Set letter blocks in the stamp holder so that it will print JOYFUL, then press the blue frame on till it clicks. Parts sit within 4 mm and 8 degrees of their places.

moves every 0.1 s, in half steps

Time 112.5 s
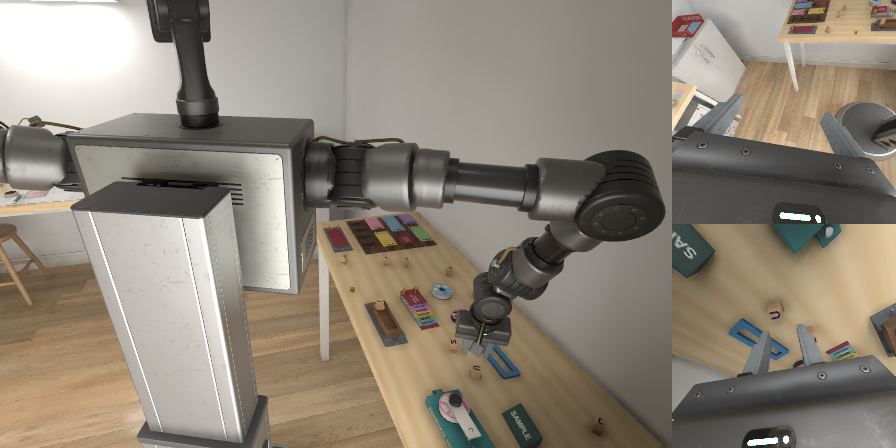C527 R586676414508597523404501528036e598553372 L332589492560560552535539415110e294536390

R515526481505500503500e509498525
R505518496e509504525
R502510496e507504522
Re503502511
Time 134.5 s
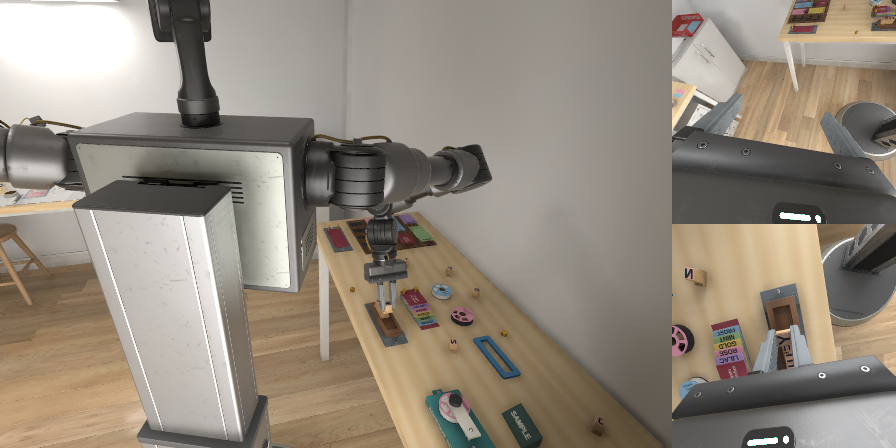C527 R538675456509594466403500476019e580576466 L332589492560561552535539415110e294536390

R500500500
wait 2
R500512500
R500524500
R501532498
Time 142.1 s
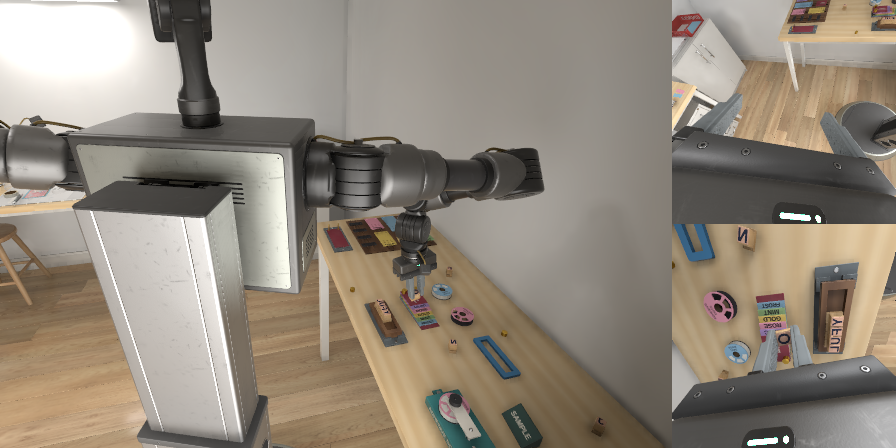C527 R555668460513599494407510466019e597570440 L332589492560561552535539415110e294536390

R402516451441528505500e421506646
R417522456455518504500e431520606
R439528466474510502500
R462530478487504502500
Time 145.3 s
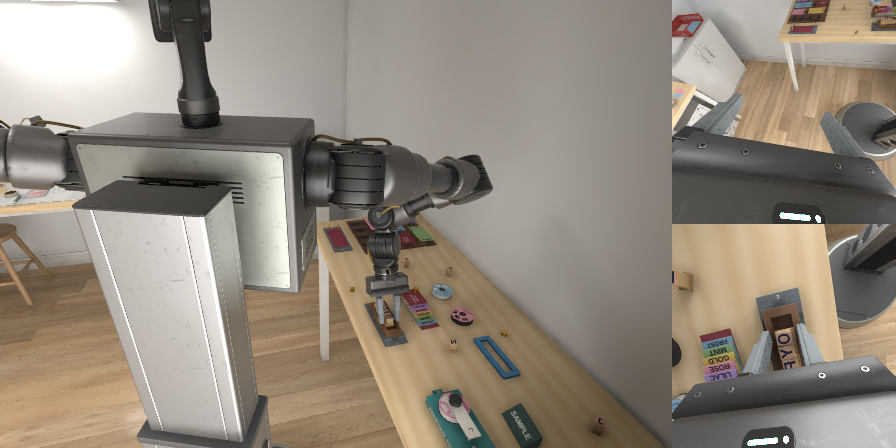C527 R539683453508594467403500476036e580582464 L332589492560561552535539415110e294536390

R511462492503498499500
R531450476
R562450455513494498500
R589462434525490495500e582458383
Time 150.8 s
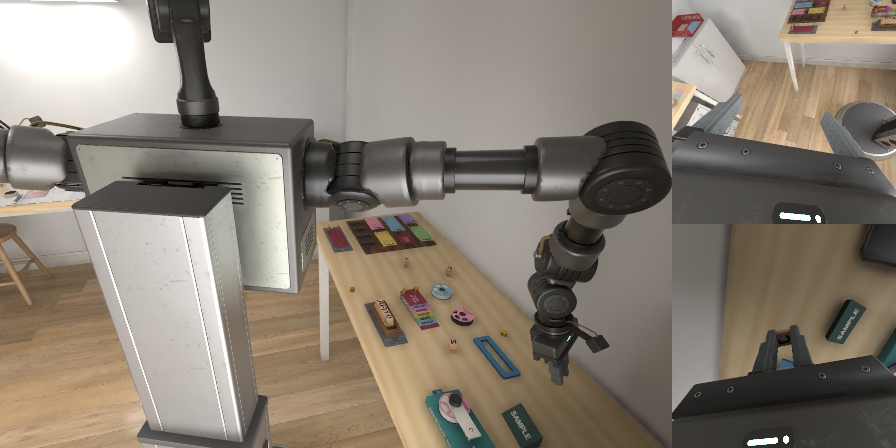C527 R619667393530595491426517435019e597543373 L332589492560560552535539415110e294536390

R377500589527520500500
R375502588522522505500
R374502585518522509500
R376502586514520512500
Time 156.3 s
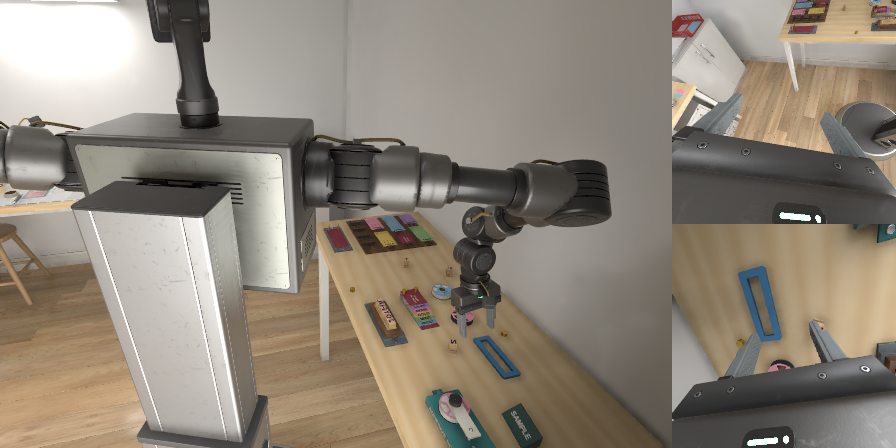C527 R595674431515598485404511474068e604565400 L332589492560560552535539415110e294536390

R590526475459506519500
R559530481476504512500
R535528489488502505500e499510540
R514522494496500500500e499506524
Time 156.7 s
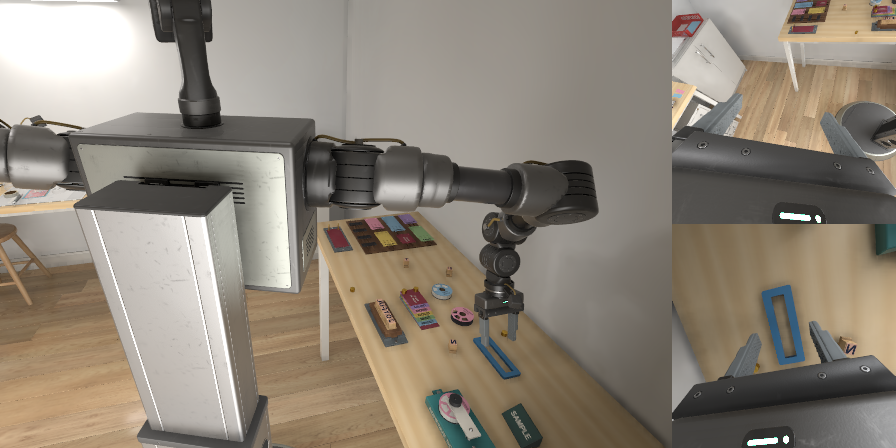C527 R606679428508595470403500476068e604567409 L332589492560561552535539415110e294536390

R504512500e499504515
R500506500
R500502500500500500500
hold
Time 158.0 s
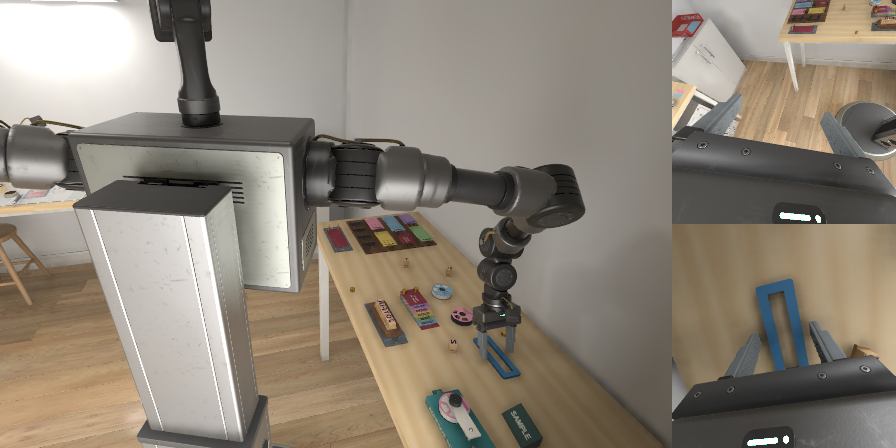C527 R606690428508595470403500475068e603572415 L332589492560561552535539415110e294536390

R500510500
hold
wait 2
R500500500500500500460
R500500500500500500460
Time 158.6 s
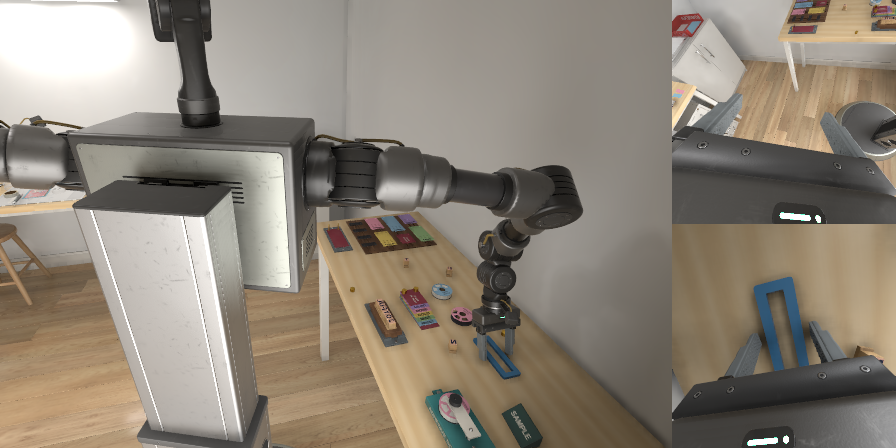C527 R606691428508595470403500475068e603573415 L332589492560561552535539415110e294536390

R500500500500500500460
R500498500500500500460
R500498500500500500460
R500500500500500500490
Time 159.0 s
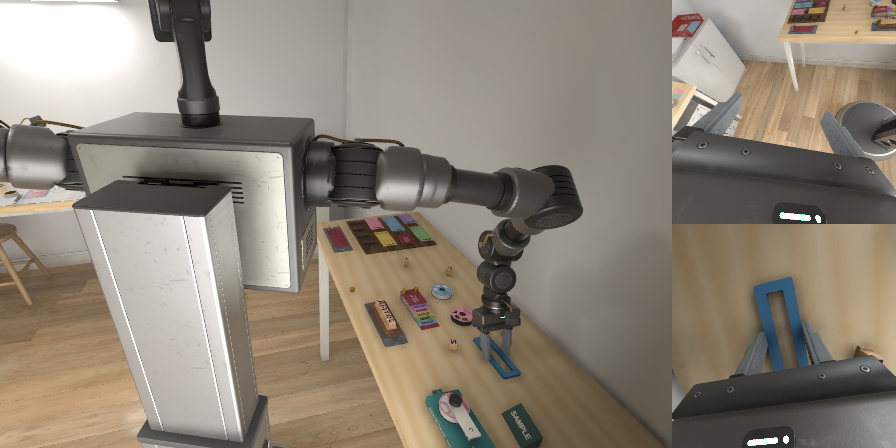C527 R606691428508595470403500475049e603573415 L332589492560561552535539415110e294536390

R500494500500500500490
R500480500500500500490
R496458503503500499500
R492434503507500495500
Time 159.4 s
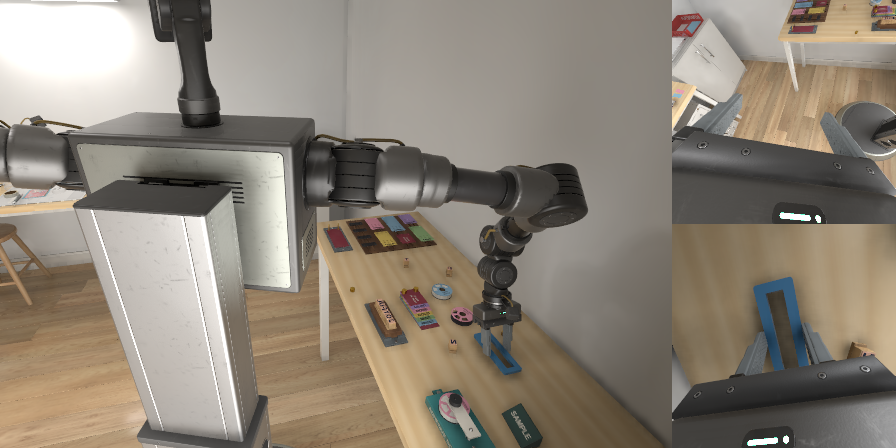C527 R606686428508595471403501475049e603571413 L332589492560561552535539415110e294536390

R477414509519498490500
R457398518534496482500
R430402531548494478500
R405416543551494479500
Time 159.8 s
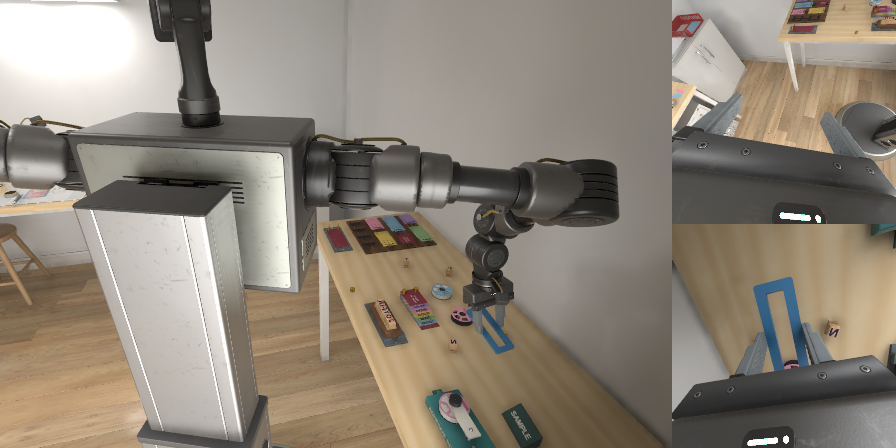C527 R597668432520598494405518475049e604563395 L332589492560561552535539415110e294536390

R386442553543496491500
R376466559526498507500
R373486562509498518500
R372496564497498523500e500526638
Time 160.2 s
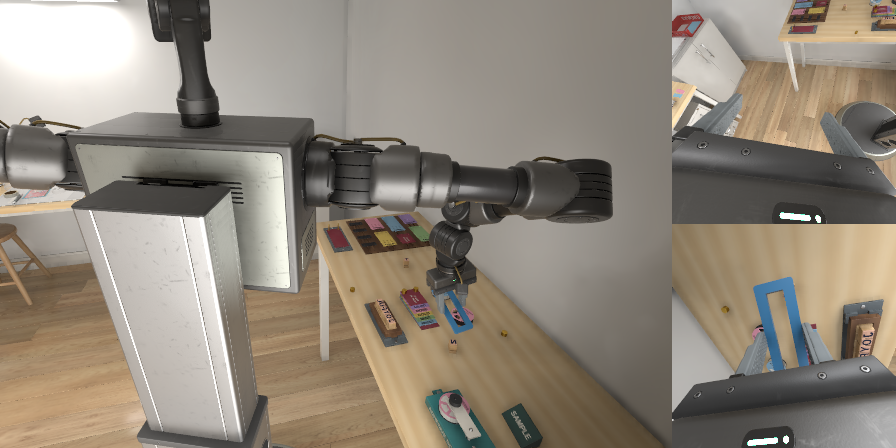C527 R574662443516598509405518476049e604563399 L332589492560561552535539415110e294536390

R374504560483500520500e490528682
R374508560470502514500e461528730
R376518557461502506500e429522752
R385530555456502502500e402518735
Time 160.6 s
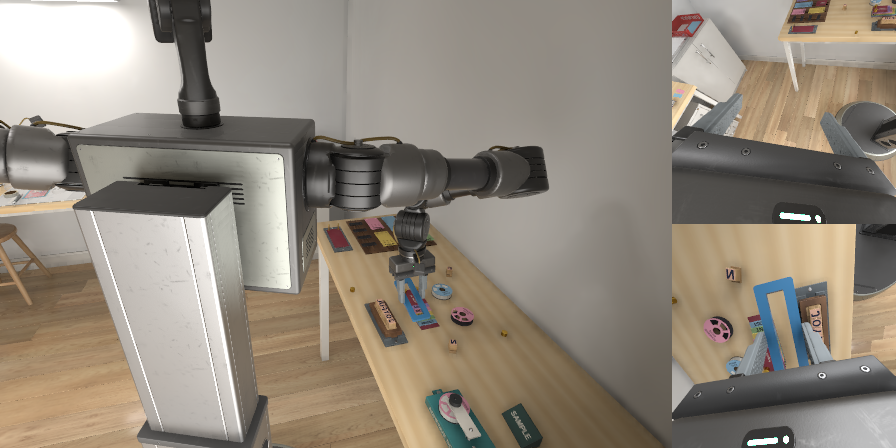C527 R550664454508599490403506475049e598568438 L332589492560561552535539415110e294536390

R407542544460502499500
R429554533468502501500
R455556517478502502500
R477548509
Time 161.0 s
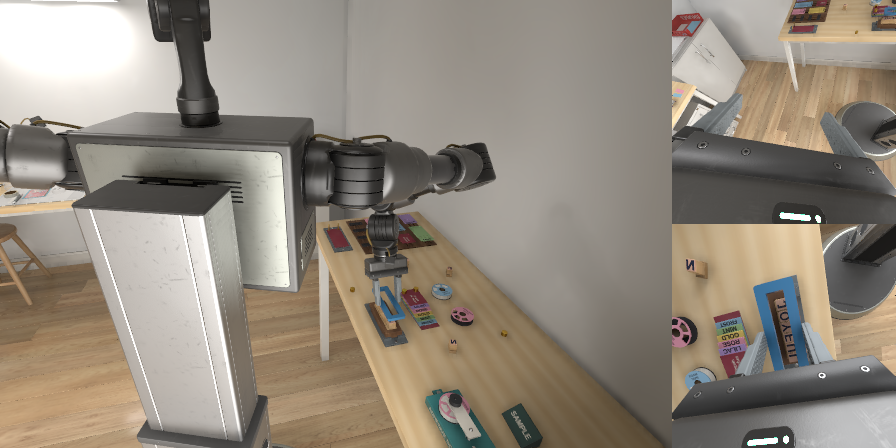C527 R538674459508595470403501476049e582575464 L332589492560561552535539415110e294536390

R492534503497500501500
R499520502
R499508502
hold
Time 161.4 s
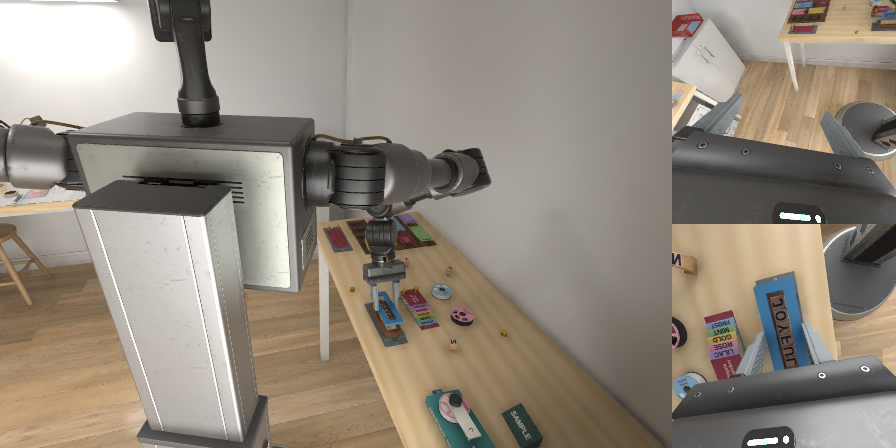C527 R537678460508595470403500475049e580578466 L332589492560561552535539415110e294536390

hold
hold
R501506503
R500512504
R498518504500498500500
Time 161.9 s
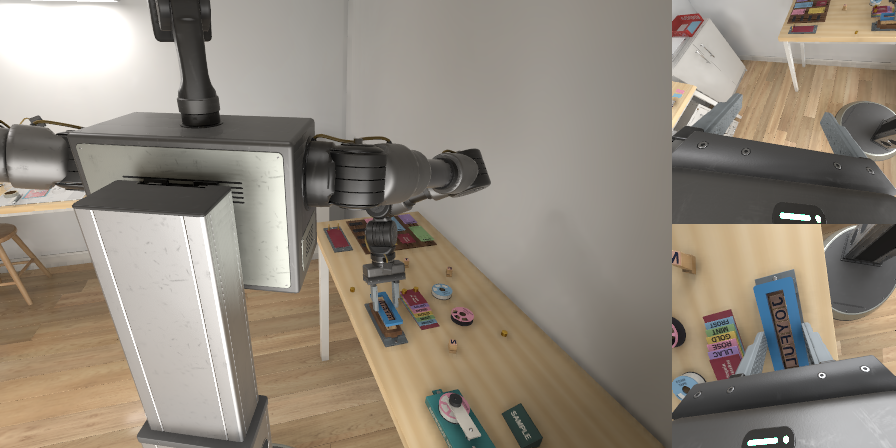C527 R537679460508595470403500475049e579580466 L332589492560561552535539415110e294536390

R499520502
R501522498
R501522498
R501518498
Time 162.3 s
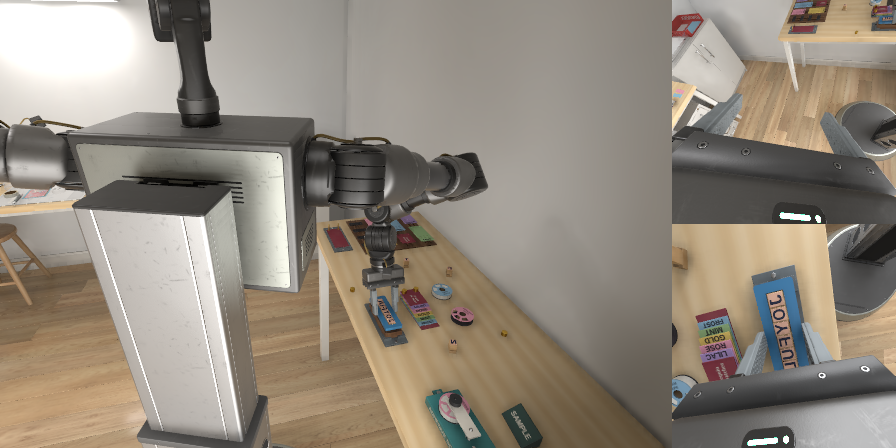C527 R537683460508595470403500475049e578582466 L332589492560561552535539415110e294536390

R500512500
hold
hold
hold
R499506502
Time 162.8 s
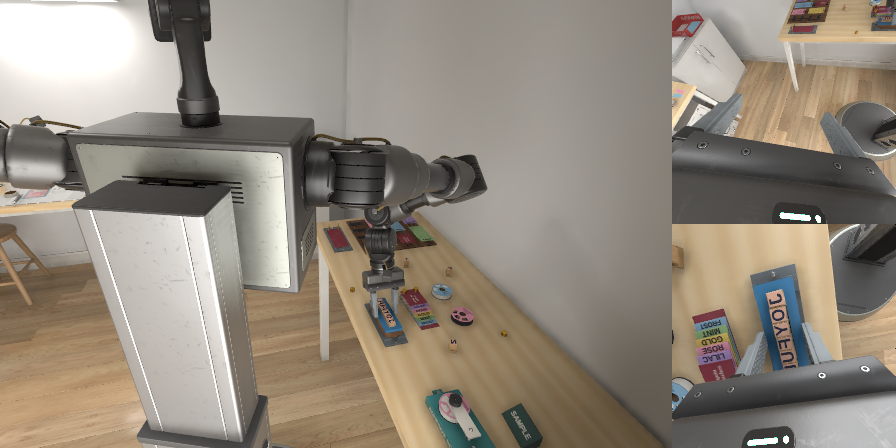C527 R537684460508595470403500475049e578583466 L332589492560561552535539415110e294536390

R499512502
R499516502
R499522502
R499524502
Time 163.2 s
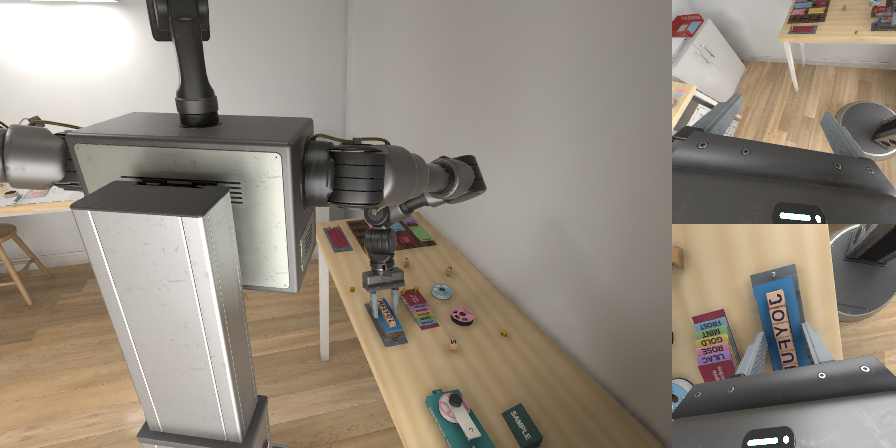C527 R537684460509595470403500475049e578583466 L332589492560560552535539415110e294536390

R499526502
hold
hold
R499518502
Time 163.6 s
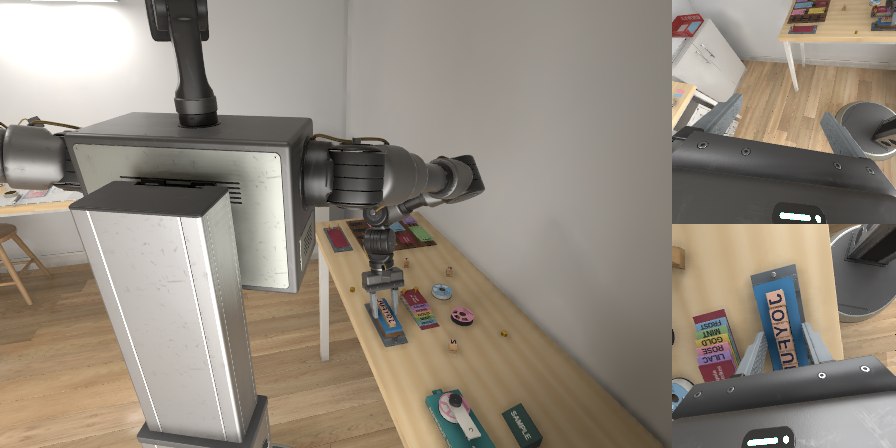C527 R537684460509595469403501475049e577583467 L331589492560560552535539415110e294536390

R499508502
R499500502e505492498
R499492502
R499490502
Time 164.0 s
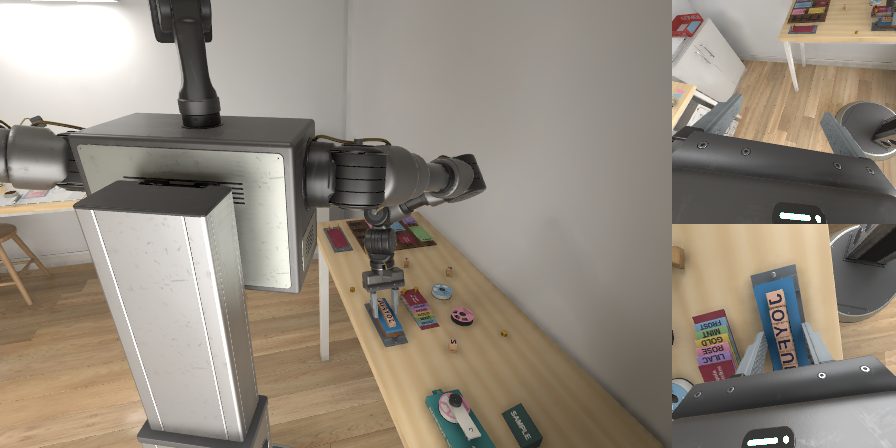C527 R537684460508595469403500475049e577583467 L332589492560561552535539415110e294536390

R497490501
hold
hold
hold
R498502504
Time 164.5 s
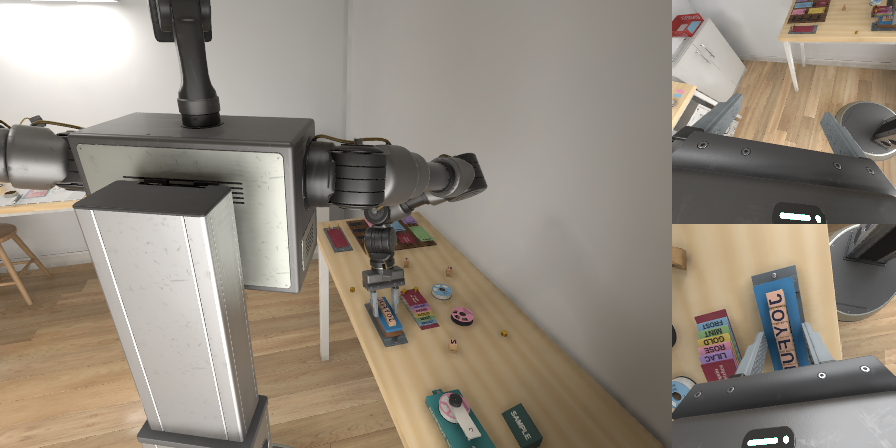C527 R537683460509595470403501475049e578582467 L332589492560561552535539415110e294536390

R498506504
R496508503
R497506501
hold
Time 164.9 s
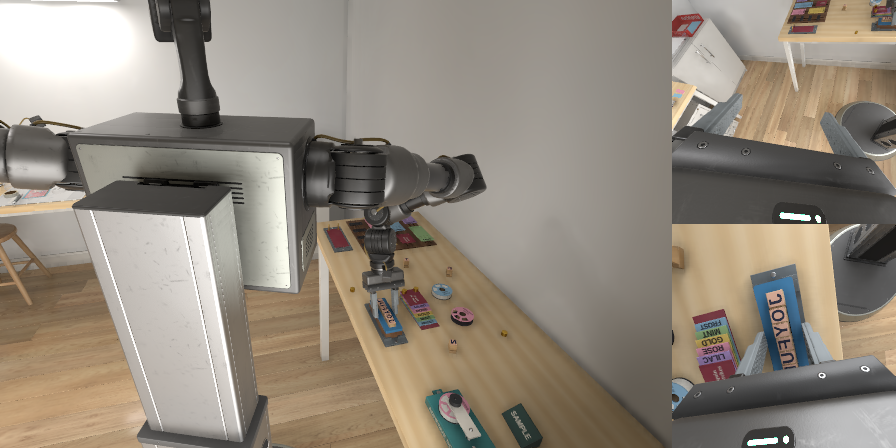C527 R537684460509595470403501475049e577583467 L332589492560561552535539415110e294536390

hold
R499502502501500503525
hold
hold
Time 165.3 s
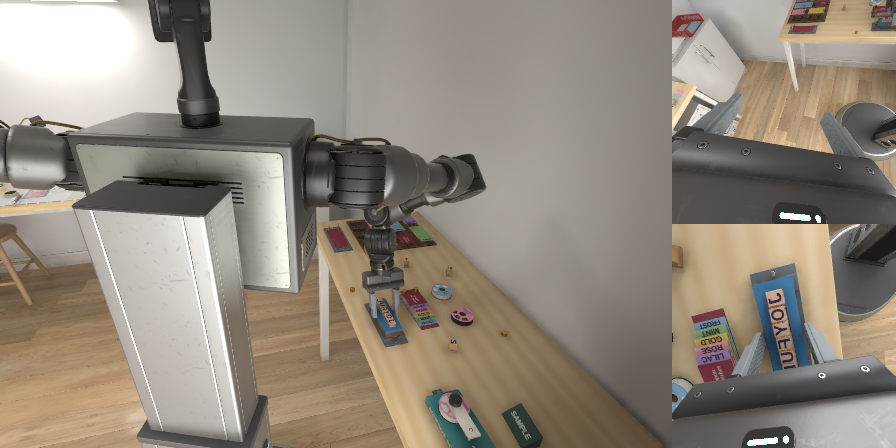C527 R537684460508595470403500475063e577583467 L332589492560561552535539415110e294536390

hold
hold
hold
R498492499
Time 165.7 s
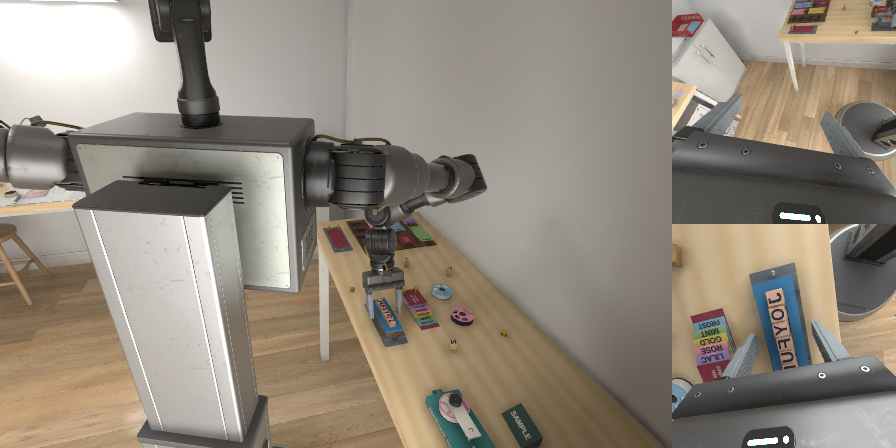C527 R537685460508595470403500475074e578583466 L332589492560561552535539415110e294536390

R498480499
R500456500
R500430500
R500410500e514434503
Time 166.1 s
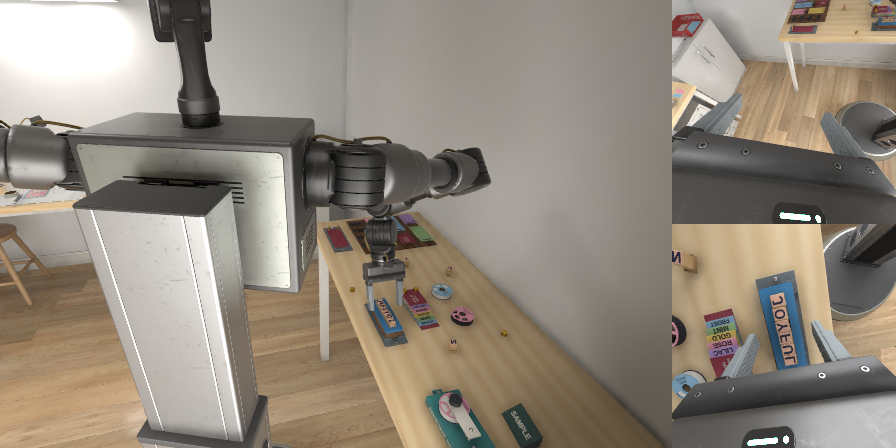C527 R537675460508595470403500474074e579578466 L332589492560561552535539415110e294536390

R500406500e509418509
R500416500e508422506
R500436500e506444501
R500458500
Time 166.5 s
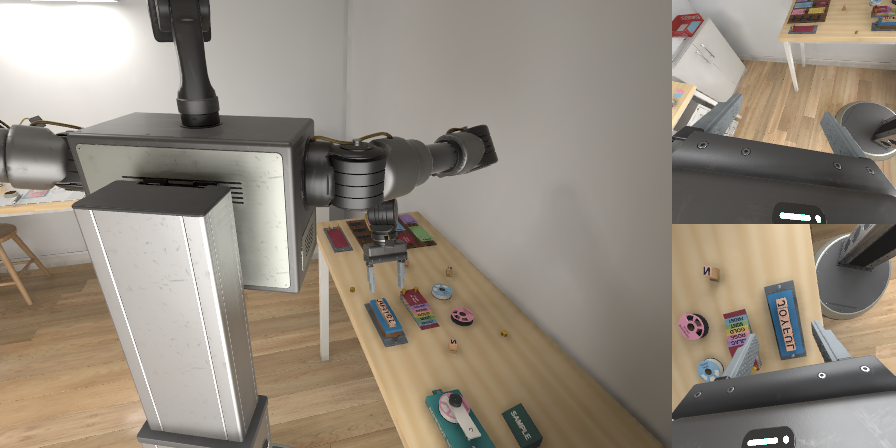C527 R537660460508595470403500475074e581565467 L332589492560560552535539415110e294536390

R502478501
R502490501
hold
hold
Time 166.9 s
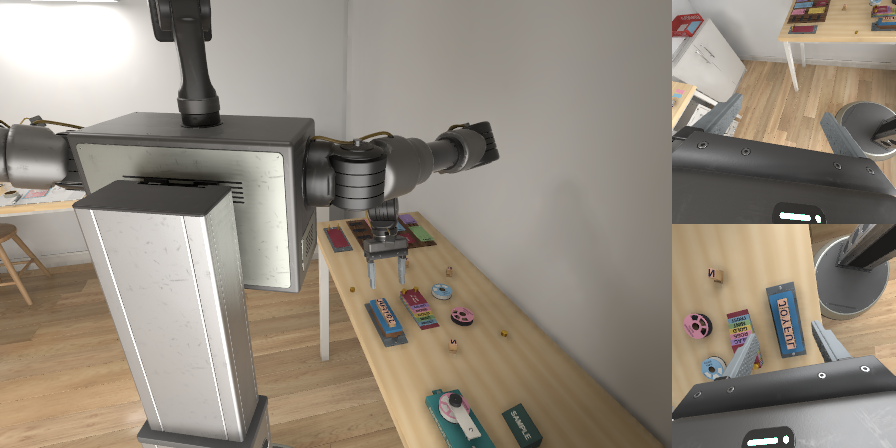C527 R537658460508595470403500475074e582562467 L332589492560561552535539415110e294536390

hold
hold
hold
hold
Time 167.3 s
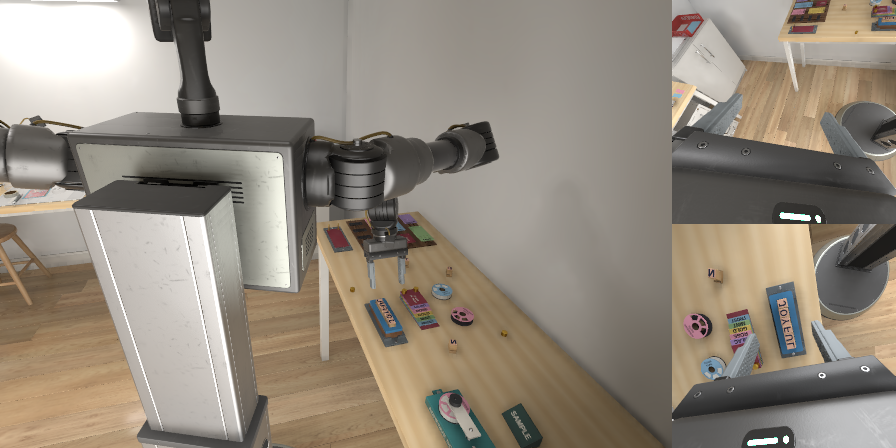C527 R537658460508595470403500475074e581562467 L332589492560561552535539415110e294536390

hold
hold
hold
hold
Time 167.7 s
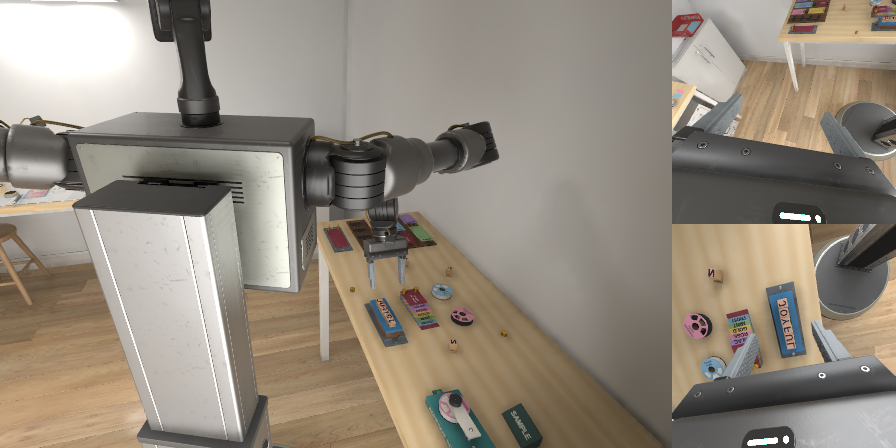C527 R537658460508595470403500475074e581563467 L332589492560561552535539415110e294536390

done
